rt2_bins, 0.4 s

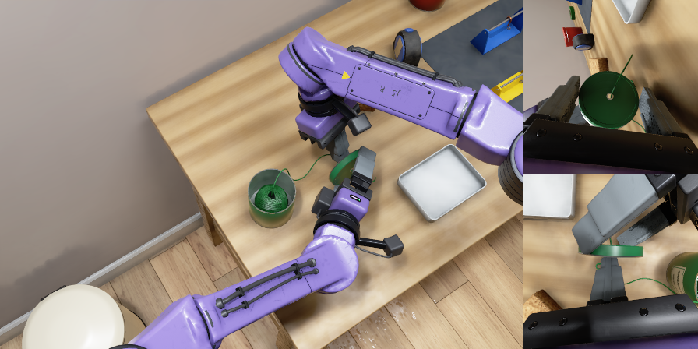R 541 -261 70, -41 -12 -91, -29 96 0, 0. L 501 -264 65, 59 -70 -40, -9 44 -90, 83. Camera 269 54 892, 34 -20 -92, -50 -86 0

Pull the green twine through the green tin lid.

0 128 128 128 128 128 128 253 128 128 128 128 128 128 57
